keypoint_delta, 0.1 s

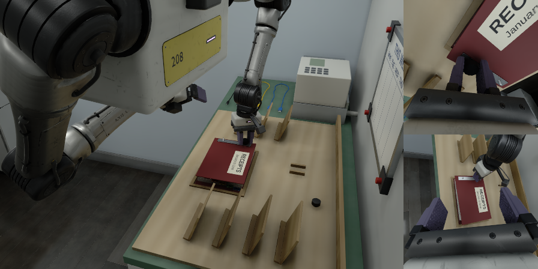R -49 436 904, 55 55 63, 83 -47 -31, 94. L 142 645 1016, 0 100 0, -99 0 -17, 25. Base. Camera 721, -1 52 85, 100 2 0

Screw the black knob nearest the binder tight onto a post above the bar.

R500500500 L501500500511500516491500480 B500500500
